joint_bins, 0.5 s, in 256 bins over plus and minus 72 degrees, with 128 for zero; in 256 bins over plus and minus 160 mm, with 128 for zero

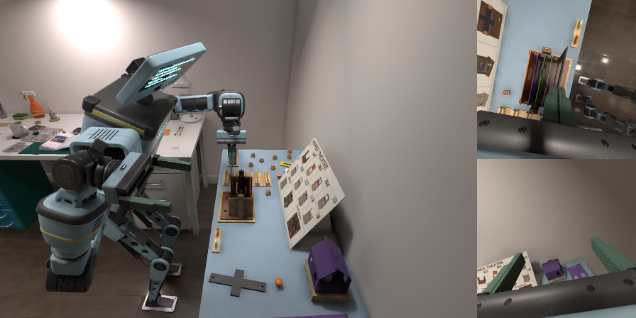R joints 24 60 72 131 -109 80 19, 366 -543 464, 99 -12 -9, -13 -99 -8, 110. L joints 120 6 -75 90 -86 88 -5, 455 -99 238, 0 -30 -95, -100 0 0, 1. Torso joints 401. Base. Camera 499 -947 778, -2 85 -53, 100 2 0

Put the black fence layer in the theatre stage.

128 128 128 128 128 128 128 255 123 129 124 131 123 124 128 0 128 128 128 128
